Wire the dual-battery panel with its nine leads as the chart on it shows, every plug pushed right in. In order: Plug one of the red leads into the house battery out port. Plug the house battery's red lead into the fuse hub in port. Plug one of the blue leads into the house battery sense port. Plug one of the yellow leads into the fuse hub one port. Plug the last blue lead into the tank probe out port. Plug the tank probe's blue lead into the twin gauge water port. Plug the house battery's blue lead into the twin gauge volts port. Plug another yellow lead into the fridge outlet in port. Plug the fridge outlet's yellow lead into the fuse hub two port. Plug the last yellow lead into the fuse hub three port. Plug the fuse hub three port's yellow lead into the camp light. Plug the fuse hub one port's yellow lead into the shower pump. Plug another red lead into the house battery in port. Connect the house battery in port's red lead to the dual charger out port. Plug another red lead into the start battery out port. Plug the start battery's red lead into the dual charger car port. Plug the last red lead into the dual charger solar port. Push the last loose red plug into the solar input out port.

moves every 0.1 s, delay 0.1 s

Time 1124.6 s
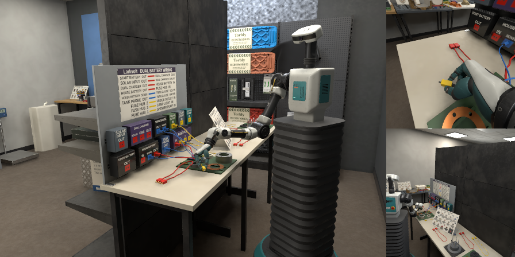C513 R515642626512586450402502478002t515534624i516558625m507544565r490541557l479541552e607603686

Rr500501499
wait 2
Rr500502499
R501494500
R501487500
R501477501
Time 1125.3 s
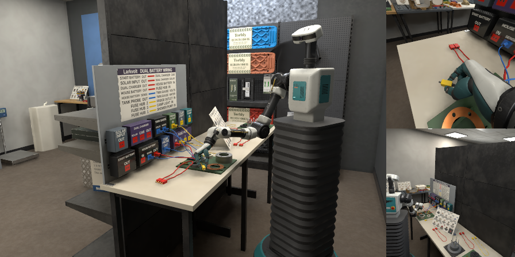C513 R515641626513586450402502478003t515534624i516558625m507545562r490543556l478542551e607603686

R501467504499502499500
R501458511497507496500
R502452520495513492500
R504450526493518490500
R506450528492521489500
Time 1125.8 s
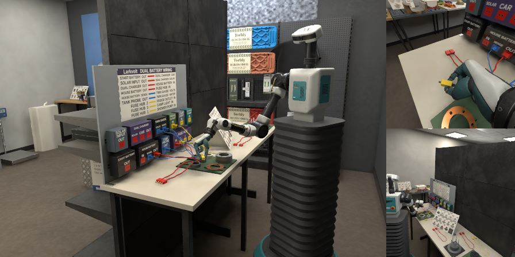C513 R515625630512583446401506487003t515534624i516558625m507545562r490543556l478542551e606603690

R508456528492522488500
R509462528492523488500
R510470528493523488500
R512478528493524489500
R512484528494524489500
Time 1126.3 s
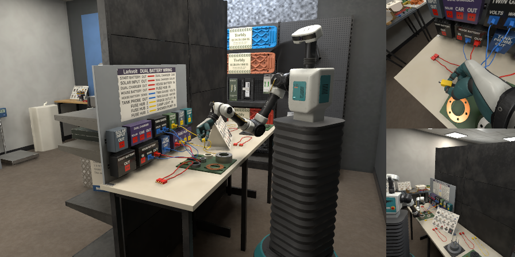C513 R517605644504574433406525522003t515534624i516558625m507545562r490543556l478542551e604603701

R513488529494524489500
R512491529495524489500
R511495531496524489500
R510498531497525490500
R509501532497525491500
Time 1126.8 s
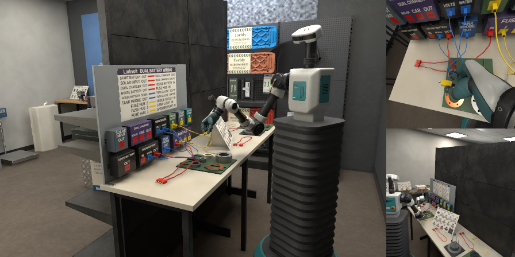C513 R522600658488568428428544553003t515534624i516558625m507545562r490543556l478542551e605602712

R508503534498526492500
R506506537500526492500
R504508539501526493500
R501510542502526494500
R499513545503526494500
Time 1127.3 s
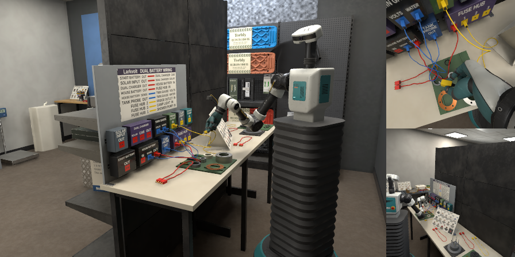C513 R524602677467569436464553577003t515534624i516558625m507545562r490543556l478542551e606599726

R496515549504526495500
R495517551506524496500
R495518553507522496500
R496518553508520496500
R495518553509518496500
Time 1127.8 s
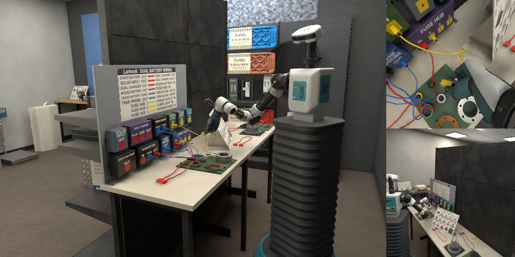C513 R521611702451577459502548588003t515534624i516558625m507545562r490543556l478542551e606590742

R491518552508517498500
R484518551506515500500t504525490
R477517548503513502500
R470516546502513505500
R468517544502513507500
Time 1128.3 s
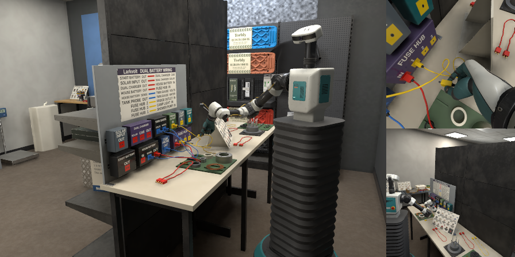C513 R514621728444581482528539588003t516534624i516558625m507545562r490543556l478542551e604582751

R469521544503513508500
R474524541504513508500
R479524536505512507500
R485521528505509506500
R490516519505506504500
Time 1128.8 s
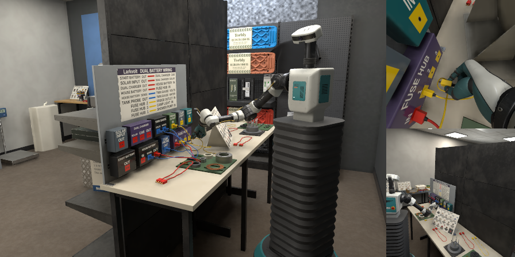C513 R499631750433575499542539582003t516534624i516558625m507545562r490543556l478542551e600586743

R496509509
R499503502
hold
R501499499500501501500
hold
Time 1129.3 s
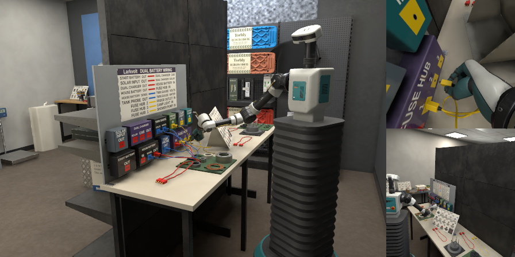C513 R496636756431572505545537581003t516534624i516558625m507545562r490543556l478542551e598588737

hold
hold
R499498500501499500500
R497498501501499501500
R496498502501499501500
